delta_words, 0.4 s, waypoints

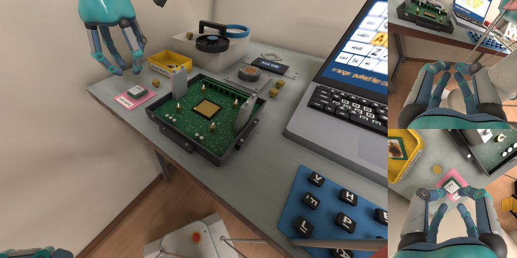R -137 139 289, 0 100 0, -62 0 -79, 32, tips 0 -23 124, 23 0 123, 0 22 123, -23 0 123. L -127 193 -26, 81 26 52, 41 -89 -19, 13, tips 0 14 123, 13 0 124, 0 -13 124, -13 0 123. Base. Head -21 50. Camera 1065, 0 77 64, 100 0 0

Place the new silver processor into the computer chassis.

R left 1 down 52 away 1 cw 2 open 1t500501500i500500500m500501500r500500500 L right 0 close 1t500500500i500500500m500500500r500500500 B500500500
